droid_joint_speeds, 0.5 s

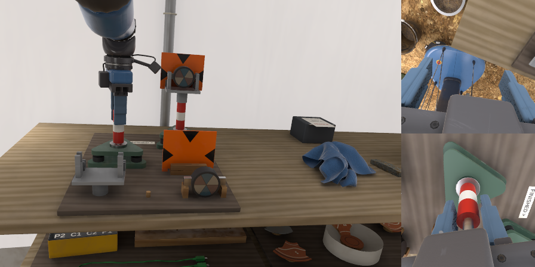R joints 13 46 40 0 -86 -104, 664 -352 131, 0 0 -100, 100 1 0, 34. L joints -30 31 84 0 -115 30, 530 -46 226, 0 0 -100, 0 -100 0, 94. Torso joints 818. Base. Camera -124 -232 348, 87 -39 -30, -38 -92 8

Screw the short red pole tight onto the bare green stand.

[0.01, 0.00, 0.01, 0.01, -0.01, -1.36, 0.79, 0.00, 0.00, 0.00, 0.00, 0.00, 0.00, 0.00, 0.000, 0.000, 0.000, 0.000]
